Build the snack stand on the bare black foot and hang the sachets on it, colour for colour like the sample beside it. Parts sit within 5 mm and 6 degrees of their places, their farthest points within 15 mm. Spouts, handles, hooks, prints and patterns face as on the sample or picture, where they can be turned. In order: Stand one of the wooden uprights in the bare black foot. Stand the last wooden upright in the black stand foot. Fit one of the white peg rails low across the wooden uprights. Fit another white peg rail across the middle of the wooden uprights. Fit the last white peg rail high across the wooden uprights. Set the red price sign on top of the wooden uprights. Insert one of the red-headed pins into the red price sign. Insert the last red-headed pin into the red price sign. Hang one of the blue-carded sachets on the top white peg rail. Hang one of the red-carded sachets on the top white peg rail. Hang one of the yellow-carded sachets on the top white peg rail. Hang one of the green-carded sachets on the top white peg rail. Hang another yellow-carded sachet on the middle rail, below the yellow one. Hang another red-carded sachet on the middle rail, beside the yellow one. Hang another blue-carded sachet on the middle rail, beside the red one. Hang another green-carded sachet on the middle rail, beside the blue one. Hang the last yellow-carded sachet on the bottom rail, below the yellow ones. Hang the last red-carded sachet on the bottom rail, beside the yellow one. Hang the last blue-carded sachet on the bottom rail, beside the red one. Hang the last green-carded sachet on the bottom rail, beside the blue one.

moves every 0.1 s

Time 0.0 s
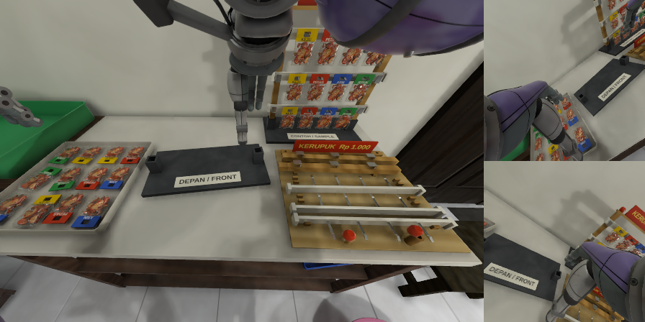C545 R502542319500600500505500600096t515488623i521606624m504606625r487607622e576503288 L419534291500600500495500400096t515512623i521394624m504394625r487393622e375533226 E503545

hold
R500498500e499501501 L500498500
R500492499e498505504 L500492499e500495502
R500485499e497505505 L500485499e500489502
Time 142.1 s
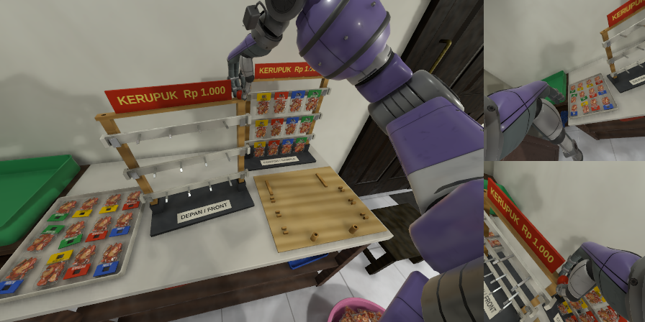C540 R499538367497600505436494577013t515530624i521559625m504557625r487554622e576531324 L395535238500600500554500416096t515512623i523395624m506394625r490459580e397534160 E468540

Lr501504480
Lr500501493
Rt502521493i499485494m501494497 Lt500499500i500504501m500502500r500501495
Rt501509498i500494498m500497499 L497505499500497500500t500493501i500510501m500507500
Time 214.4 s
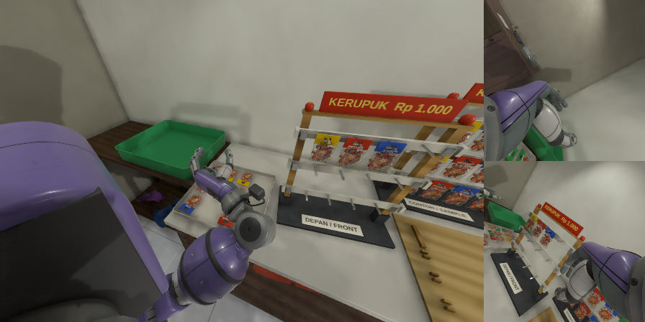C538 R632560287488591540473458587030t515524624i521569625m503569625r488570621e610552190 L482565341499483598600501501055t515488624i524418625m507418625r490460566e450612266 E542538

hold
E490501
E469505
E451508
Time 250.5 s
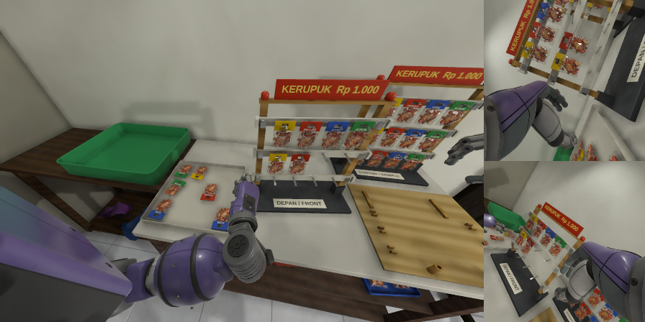C540 R616559315479591537455458579030t515524624i521569625m503569625r488570621e616551215 L495605333461565565465555424056t515489624i524417626m506418625r490460566e433605272 E529540

L449510502497472480500e489502480
L449510502497473479500e492504475
L448511502497473479500e497507466
L447511502497472479500e505509459
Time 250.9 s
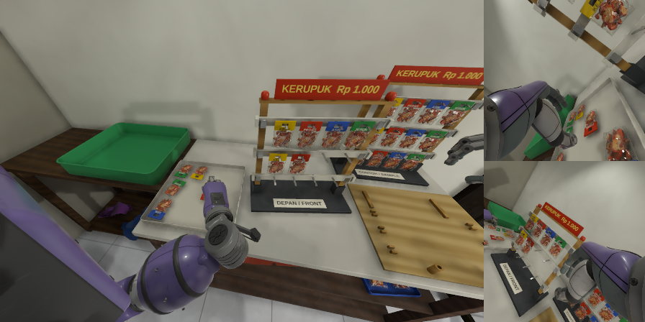C540 R616559315479591537455458579030t515524624i521569625m503569625r488570621e616551215 L474610333462580547514555418056t515489624i524417626m506418625r490460566e430607261 E529540

L446511502497472479500e506506466
L447511502496473479500e503503478
L447511502496473479500e502501485
L445511502497472479500e504501488
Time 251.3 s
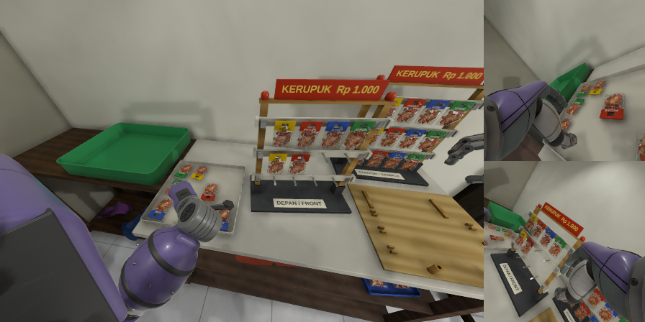C540 R616559315479591537455458579030t515524624i521569625m503569625r488570621e616551215 L452615332475592529560538430056t515489624i524417626m506418625r490460566e431608249 E529540

L445512501497472479500e506502491
L447512501496473480500e508502497
L448511501496474480500e508502502
L452510501497476481500e502501507
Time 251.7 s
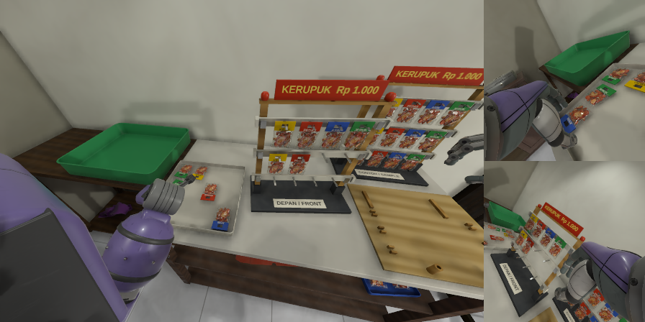C540 R616560315479591537455458579030t515524624i521569625m503569625r488570621e616551215 L430620332495598518590512459056t515489624i524417626m506418625r490460566e434609248 E529540

L463508500498481486500e498500508
L474505500499487491500e499500507
L487503500499493496500
hold
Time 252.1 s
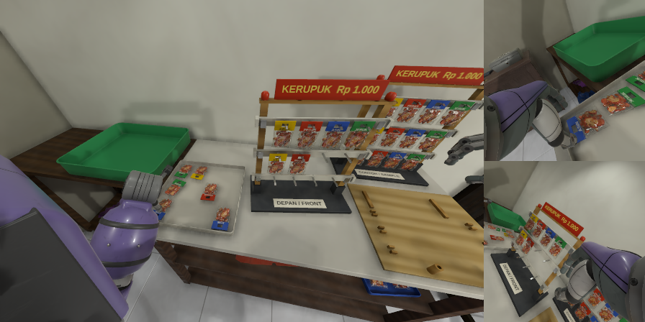C540 R616559315480591537455458579030t515524624i521569625m503569625r488570621e616551215 L421622332505599516597500475056t515489624i524417626m506418625r490460566e434609250 E529540

L500500500500500500500
hold
hold
L503506509
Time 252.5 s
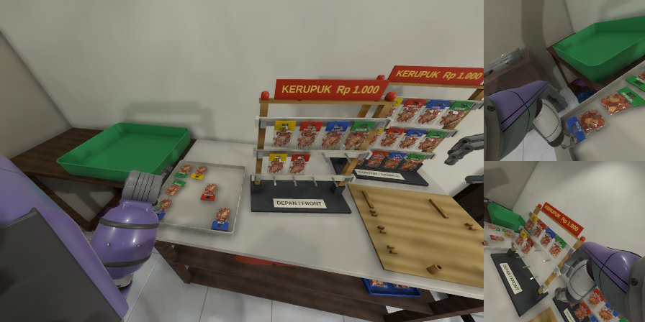C540 R616559315480591537455458579030t515524624i521569625m503569625r488570621e616551215 L421622332505599516597500474056t515489624i524417626m506418625r490460566e434609250 E529540

L506512519
L508518526500500501500
L508520525
L508519516
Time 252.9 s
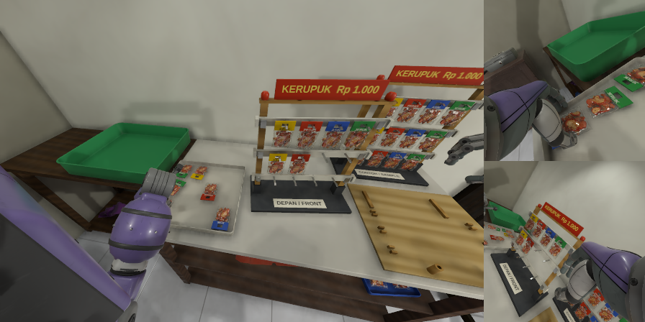C540 R616559315480591537455458579030t515524624i521569625m503569625r488570621e616551215 L424630342504599516597500474056t515489624i524417626m506418625r490460566e437609257 E529540

L508514504
L508511498
L508509497
L505507498
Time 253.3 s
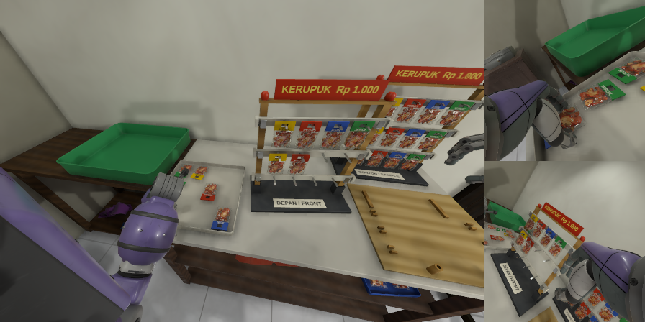C540 R616559315480591537455458579030t515524624i521569625m503569625r488570621e616551215 L427635342504599516597501474056t515489624i524417626m506418625r490460566e440610256 E529540

hold
hold
Lt500497500i500502500m500503500
Lt500495500i500504500m500505500
Lt500495500i500504500m500505500
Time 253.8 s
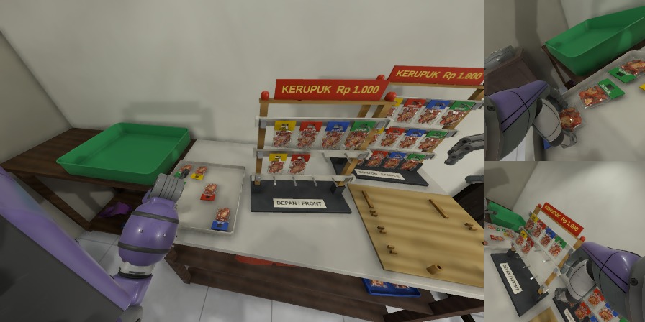C540 R616559315480591537455458579030t515524624i521569625m503569625r488570621e616551215 L428635342504599516597501474052t515487624i524419626m506420625r490460566e440610255 E529540

Lt500500501i500505500m500504500
Lt500496500i500501500m500501500
Lm500501499r500500498
Lt500493499i500500499m500501499r500500497
Li500502499m500503499
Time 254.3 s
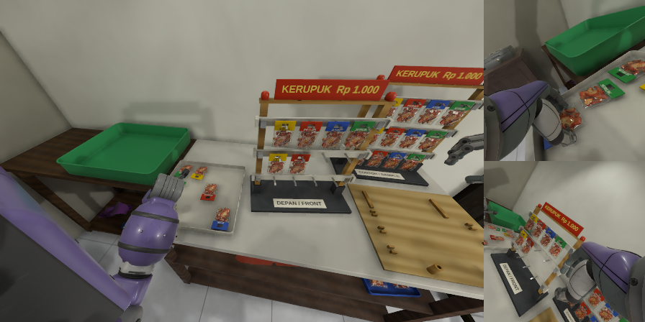C540 R616559315480591537455458579030t515524624i521569625m503569625r488570621e616551215 L428635342504599516597500474050t515485624i524420626m506421625r490460564e440610255 E529540

Lr500500497
Lt500496500r500499498
hold
L500498500
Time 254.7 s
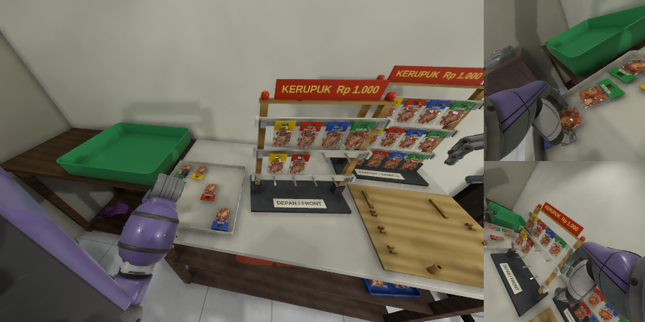C540 R616559315480591537455458579030t515524624i521569625m503569625r488570621e616551215 L428635342504599516597501474048t515485624i524421625m506422625r490459561e440610255 E529540

L500489500e495498503
L503479500501502501500
L516472499502507507500
L532470497502513513500
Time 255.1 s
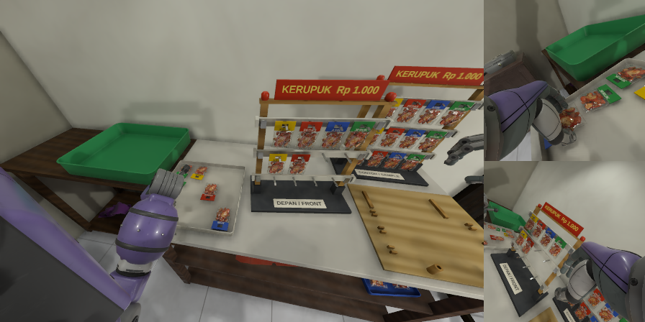C540 R616560315480591537455458579030t515524624i521569625m503569625r488570621e617551215 L430627341501598518595505470048t515484625i524421625m506422625r490459561e438610257 E529540

L546475495502519519500e507502498
L554482494503523522500e511504495
L558486494504524523500e508503496
L557488493504524523500e506501500
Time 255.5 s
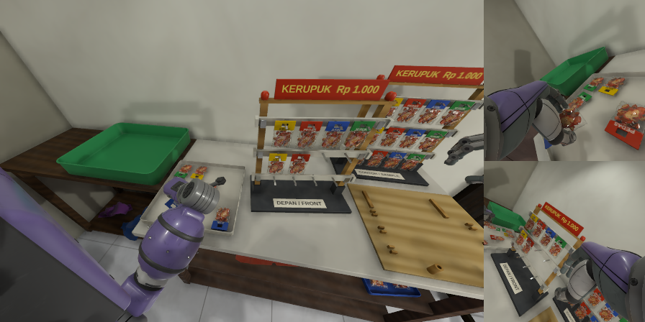C540 R616559315480591537455458579030t515524624i521569625m503569625r488570621e616551215 L451618340477594525575534444048t515484625i524421625m506422625r490459561e441610256 E529540

L557489493503524523500e508501501
L558490493503524524500e513502500
L557490493503524524500e513501502
L557490493503525524500e510501506
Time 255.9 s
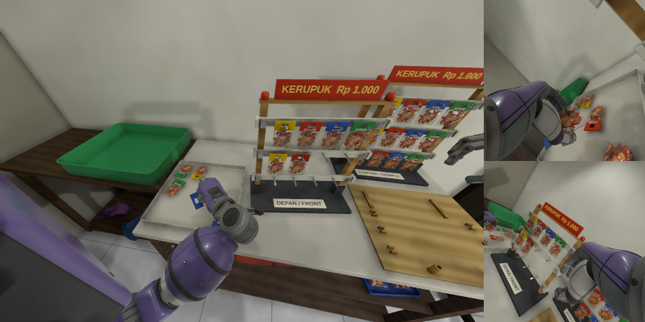C540 R616559315480591537455458579030t515524624i521569625m503569625r488570621e616551215 L475613338457580541536557426047t515484625i524421625m506422625r490459561e446611257 E529540

L556490493504525523500e508500510
L556490493504525523500e508499512
L556490493503524524500e509498514
L554491494503524524500
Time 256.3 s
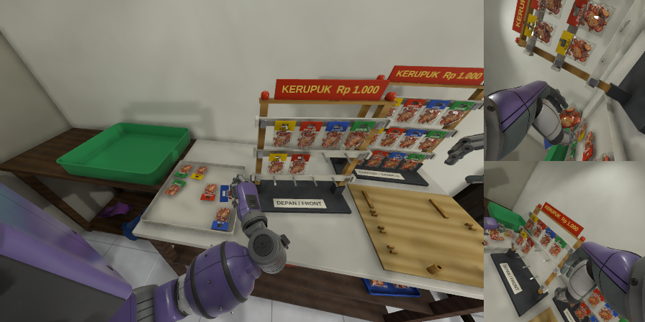C540 R616559315480591537455458579030t515524624i521569625m503569625r488570621e616551215 L499607335450561561486564425047t515484625i524421625m506422625r490459561e450611262 E529540

L553491494503524523500
L553491495503524523500
L554490495503525524500e510496520
L553491495503525524500e510494522
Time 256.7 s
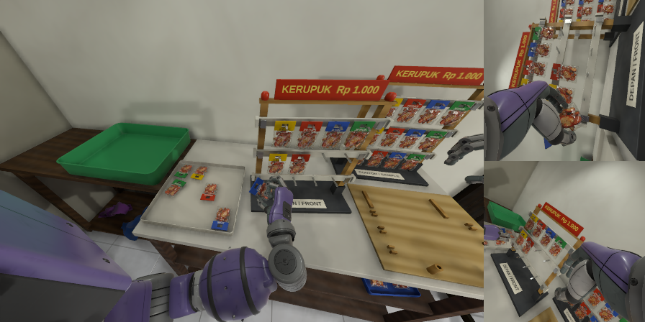C540 R616559315480591537455458579030t515524624i521569625m503569625r488570621e616551215 L522602334457540581440554441047t515484625i524421625m506422625r490459561e455610268 E529540

L552490497503525523500e512493522
L553490499503525523500e514491524
L552490501503524523500e516488528
L551490505502524523500
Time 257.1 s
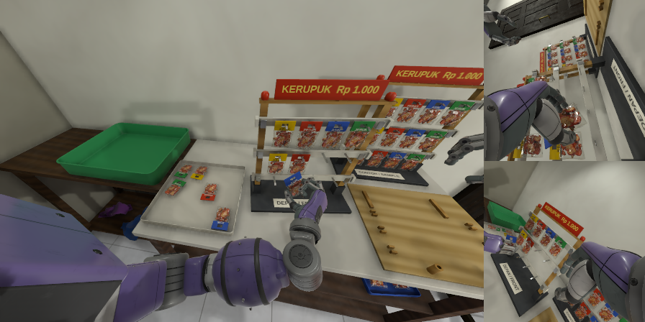C540 R616559315480591537455458579030t515524624i521569625m503569625r488570621e616551215 L546597333477523594409529471047t515484625i524421625m506422625r490459561e461606279 E529540

L550490509502523523500
L545490512502521520500
L530493517501514513500
L514497519499507506500
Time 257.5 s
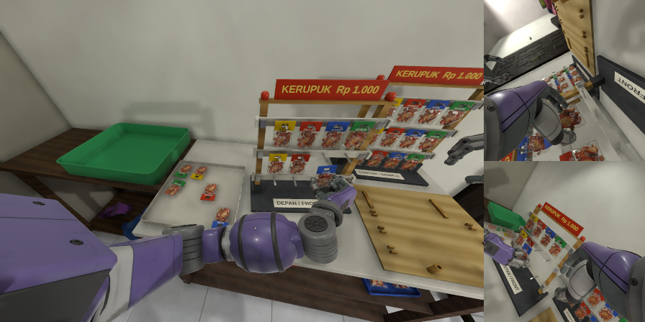C540 R616559315480591537455458579030t515524624i521569625m503569625r488570621e616551215 L565593338499516599400501498047t515484625i524421625m506422625r490459561e468598291 E529540

L504500513499503502500
hold
hold
hold
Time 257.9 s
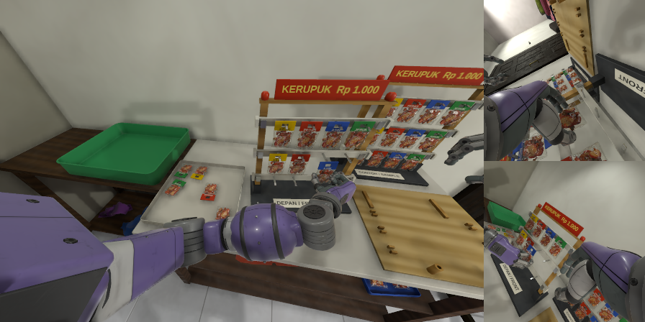C540 R616559315480591537455458579030t515524624i521569625m503569625r488570621e616551215 L566593341501517599400499501047t515484625i524421625m506422625r490459561e469597293 E529540

L500500506499499501500
L500501512500499503500
L501500514
L500500513
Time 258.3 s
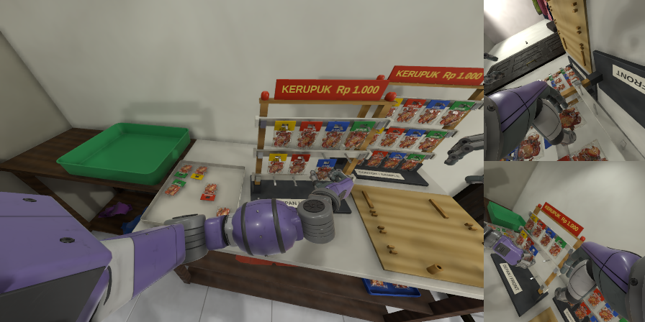C540 R616559315480591537455458579030t515524624i521569625m503569625r488570621e616551215 L566593345500517599400497500047t515484625i524421625m506422625r490459561e469595295 E529540

L500499512
L500500512
L501501511
L500502509
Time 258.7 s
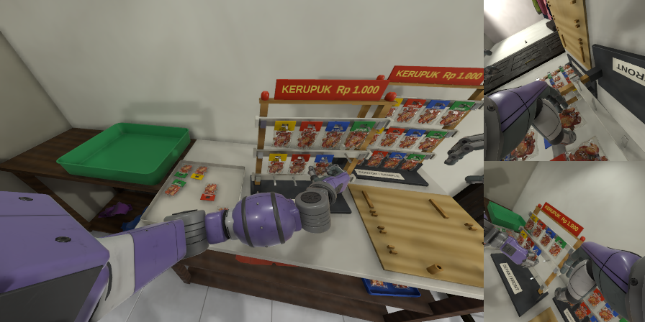C540 R616559315480591537455458579030t515524624i521569625m503569625r488570621e616551215 L566593350500517599400497500047t515484625i524421625m506422625r490459561e469594296 E529540

L500501505
hold
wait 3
L501501500
Lm500502500
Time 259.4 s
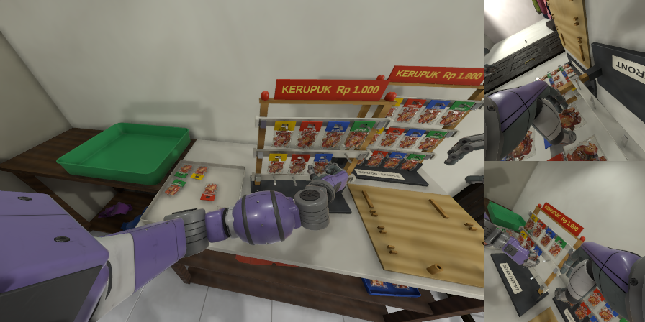C540 R616559315480591537455458579030t515524624i521569625m503569625r488570621e616551215 L566593352500517599400497500047t515484625i524421625m506422625r490459561e469594297 E529540

L501501499t500499500i500501500m500501500
Lt500501500i500499500m500499500
Lt500502500i500498500m500498500
Lt500502500i500497500m500498500
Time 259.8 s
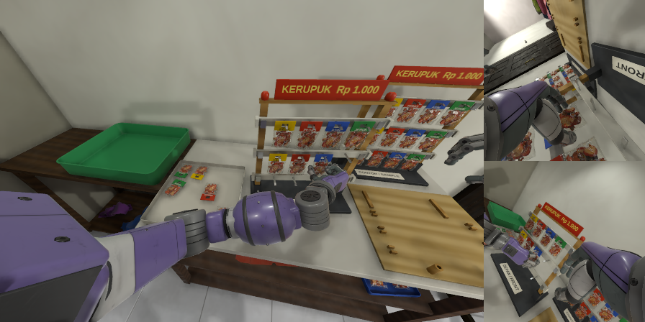C540 R616559315480591537455458579030t515524624i521569625m503569625r488570621e616551215 L566594351500517599400497500050t515485625i524420625m506421625r490459561e470594297 E529540

Lt500503500i500497500m500497500
hold
Lt500502500m500498500r500501502
L500500499r500501503
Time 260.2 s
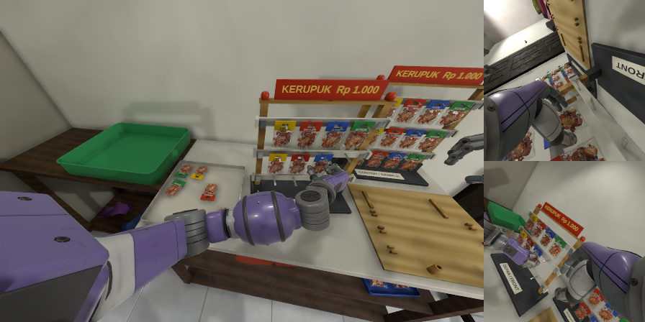C540 R616559315480591537455458579030t515524624i521569625m503569625r488570621e616551215 L566594351500517599400497500055t515488625i524418625m507419625r490459561e470594297 E529540

L500499490m500499500r500501504e499500500
L499498479
L494497468499500501500r500500502
L487499461497501501500
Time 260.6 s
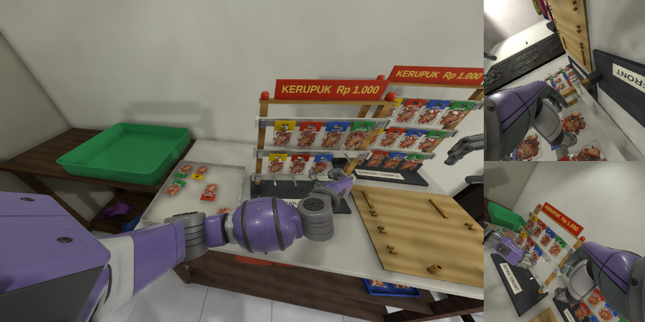C540 R616559315480591537455458579030t515524624i521569625m503569625r488570621e616551215 L565593343500518598400497500056t515489625i524417625m507418625r490460565e469595295 E529540

L470503474493502501500
L455507493489502502500
L447509504487502502500e447494510
L445510506486503502500
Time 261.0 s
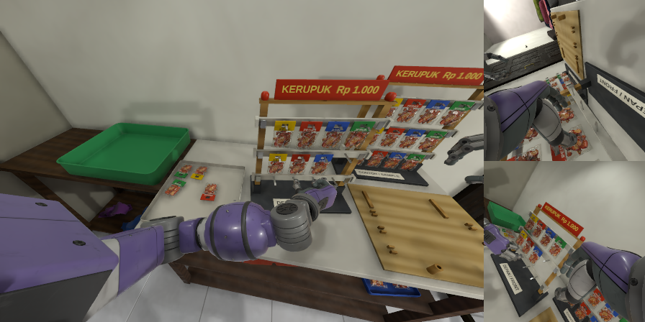C540 R616559315479591537455458579030t515524624i521569625m503569625r488570621e616551215 L549596337503531595400495505056t515489625i524417625m507418625r490460566e452597295 E529540

L446510506487503503500
L446510506487502503500
L447510507487502502500
L446511509486502502500
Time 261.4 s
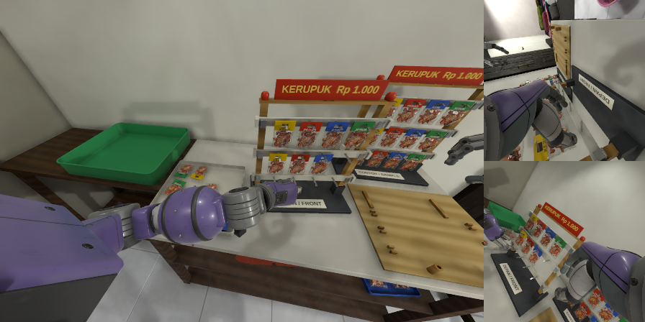C540 R616559315479591537455458579030t515524624i521569625m503569625r488570621e616551215 L526601338506549587401493510056t515489625i524417625m507418625r490460566e428588297 E529540

L446511512486503503500
L448510514486503502500
L449509516487503502500
L450510517487503503500
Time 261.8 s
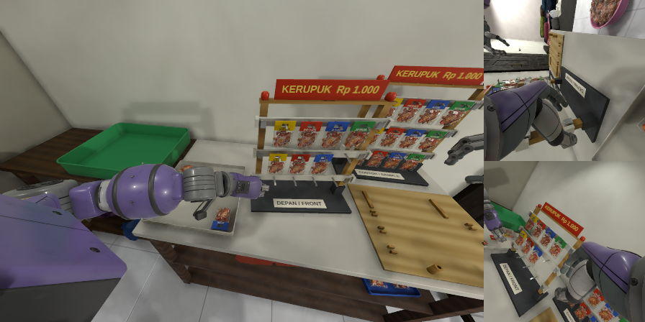C540 R616559315479591537455458579030t515524624i521569625m503569625r488570621e616551215 L504606343508565575402493516056t515489625i524417625m507418625r490460566e404567296 E529540

L451510519487502503500
L450510521486502502500
L452509522487502502500
L454509522488502502500
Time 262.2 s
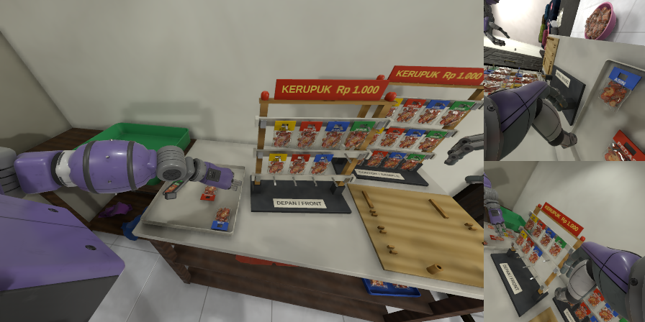C540 R616559315479591537455458579030t515524624i521569625m503569625r488570621e616551215 L483610351508578562403493521056t515489625i524417625m507418625r490460566e395547294 E529540

L455510521487502502500
L455510521487503502500
L454509522487503502500
L452510523486503502500
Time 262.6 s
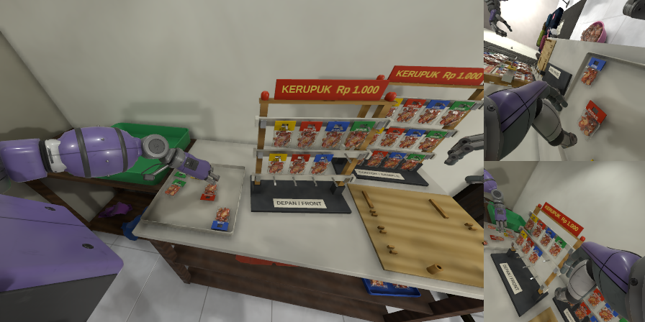C540 R616559315479591537455458579030t515524624i521569625m503569625r488570621e616551215 L462615360507589546404494526056t515489625i524417625m507418625r490460566e393544293 E529540

L453510523487503502500
L452510524487503502500
L454510522488503502500
L456510522488503503500e530522523
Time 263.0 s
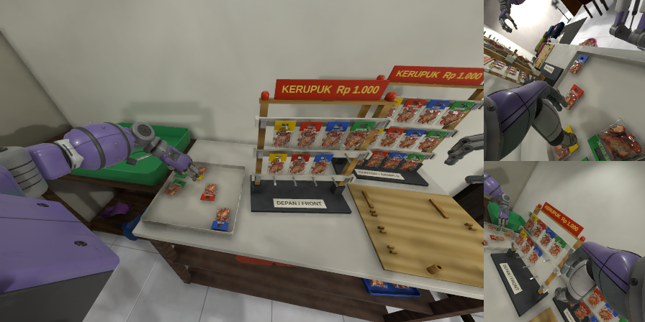C540 R616559315480591537455458579030t515524624i521569625m503569625r488570621e616551215 L442619368508596528405499531056t515489625i524417625m507418625r490460566e399553298 E529540

L464509518490502503500e533516526
L474506513493501502500
L485504507496501502500
hold
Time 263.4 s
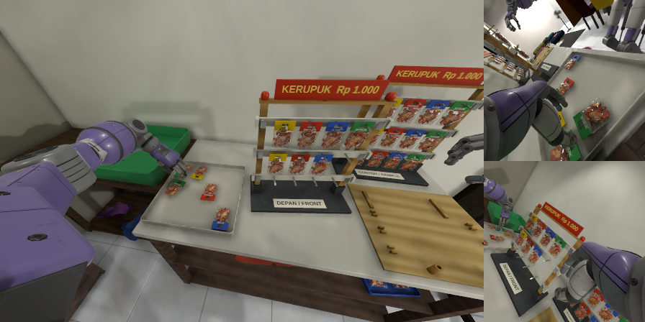C540 R616559315480591537455458579030t515524624i521569625m503569625r488570621e616551215 L430622373507598517406501534056t515489625i524417625m507418625r490460566e411557307 E529540

L499501501
hold
hold
L499503496
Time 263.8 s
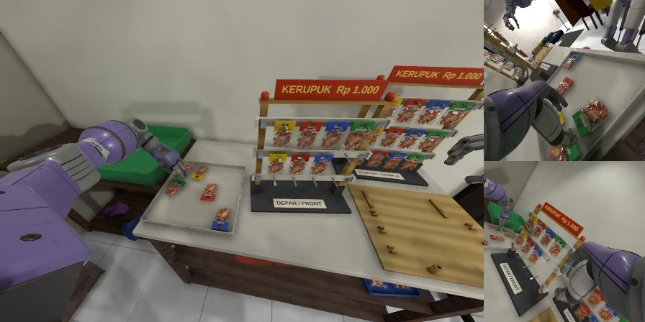C540 R616559315480591537455458579030t515524624i521569625m503569625r488570621e616551215 L430622374506598517406500534056t515489625i524417625m507418625r490460566e412557308 E529540

L497507489
L494511480500500501500
L493515473500501501500
L495518477
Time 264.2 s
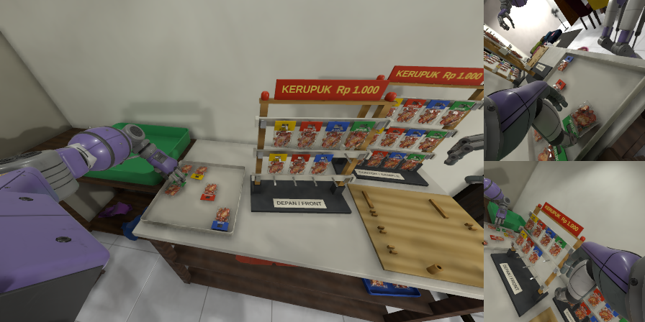C540 R616559315479591537455458579030t515524624i521569625m503569625r488570621e616551215 L428627366505598517406499534056t515489625i524417625m507418625r490460566e404557301 E529540

L497520487
L500518496
L503513498
L504508498
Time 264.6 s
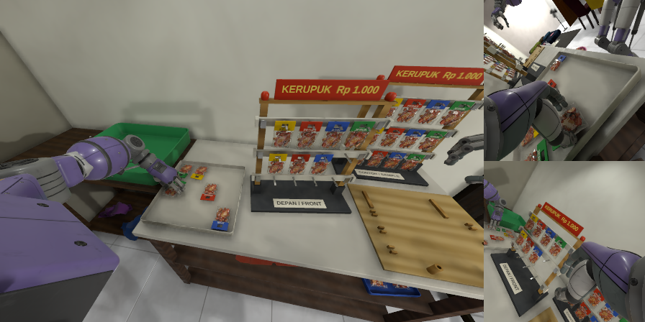C540 R616560315479591537455458579030t515524624i521569625m503569625r488570621e616551215 L428634362505598517406499535056t515489625i524417625m507418625r490460566e403559299 E529540

L502503499
hold
Li500501500
Lt500495500i500505500m500505500
hold
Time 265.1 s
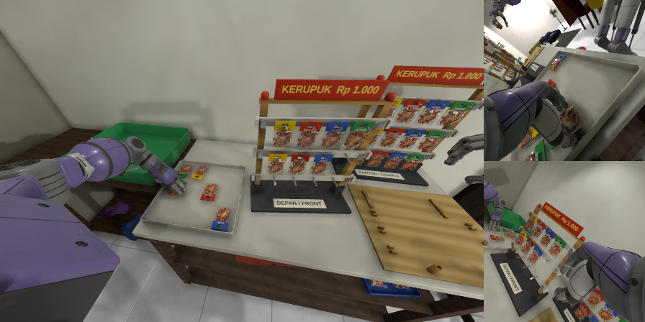C540 R616559315480591537455458579030t515524624i521569625m503569625r488570621e616551215 L428635362505598517406499535054t515488625i524419625m507419625r490460566e403559299 E529540

Li500505500m500505500
Lt500498500i500501501m499500500
Lt500496499i500501500m500500499r500500498
Lt500495499m500501500r500500497
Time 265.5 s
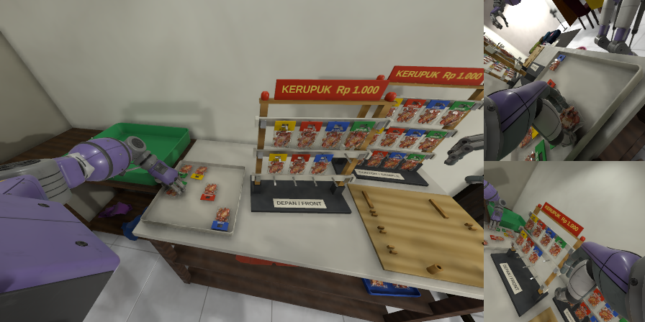C540 R616559315480591537455458579030t515524624i521569625m503569625r488570621e616551215 L428635362505598517406499535050t515486624i524421625m506421625r490460565e403559299 E529540

Li499502500m500502500
Li499503500m500503500r500500497
Lr500499498
Lr500499498
hold
L500494500
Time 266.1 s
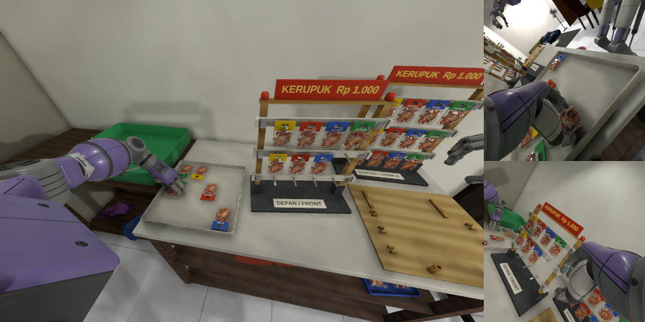C540 R616559315480591537455458579030t515524624i521569625m503569625r488570621e616551215 L428635362505598517406499535048t515485624i523422625m506422625r490459561e403559299 E529540

L500483500
L509474497502500499500
L523471492506499498500
L537475486510498497500
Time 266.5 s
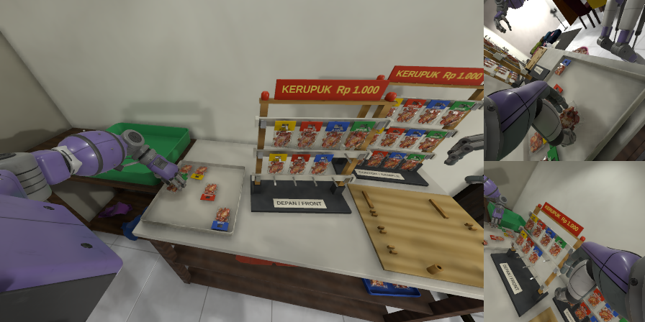C540 R616559315480591537455458579030t515524624i521569625m503569625r488570621e616551215 L433625361506598521406498534048t515485624i523422625m506422625r490459561e397552296 E529540

L546482482513498497500
L550488480514498497500
L551489479515498496500
L550490480514497496500
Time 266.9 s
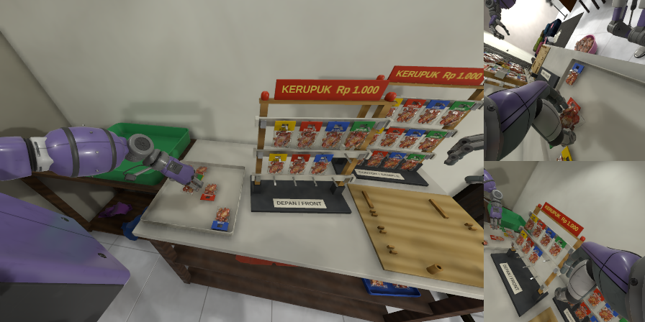C540 R616560315479591537455458579030t515524624i521569625m503569625r488570621e616551215 L453619354508591540405495530048t515485624i523422625m506422625r490459561e391539291 E529540

L546492482513497497500
L542493484512498497500
L538493485511499497500
L534493487510499497500
